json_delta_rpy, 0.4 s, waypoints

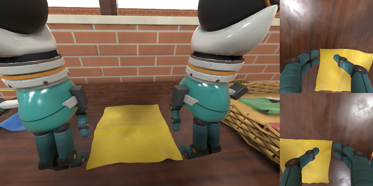R 341 -99 70, 6 1 -100, -98 -18 -6, 37, tips 0 -28 146, 12 27 146, -12 26 146. L 324 128 70, 5 0 -100, 98 19 5, 37, tips 0 28 146, 12 -27 147, -12 -26 147. Base. Head 0 29. Camera 199 0 261, 88 0 -48, 0 -100 0

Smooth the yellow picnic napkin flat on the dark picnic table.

{"right": {"position": {"x": 83.4, "y": 12.9, "z": 9.9}, "rotation": {"roll": -0.5, "pitch": 2.4, "yaw": 26.5}, "thumb": {"thumb_x": 0.0, "thumb_y": 0.3, "thumb_z": -0.1}, "index": {"index_x": 0.0, "index_y": 0.1, "index_z": -0.1}, "middle": {"middle_x": 0.0, "middle_y": 0.1, "middle_z": -0.1}}, "left": {"position": {"x": 5.6, "y": -22.5, "z": 9.2}, "rotation": {"roll": -0.5, "pitch": 2.4, "yaw": 26.4}, "thumb": {"thumb_x": 0.0, "thumb_y": -0.6, "thumb_z": 0.0}, "index": {"index_x": 0.0, "index_y": 0.5, "index_z": -0.1}, "middle": {"middle_x": 0.0, "middle_y": -0.1, "middle_z": -0.1}}, "base": {"forward": 0.1, "left": -0.1, "turn_left": 0.0}}
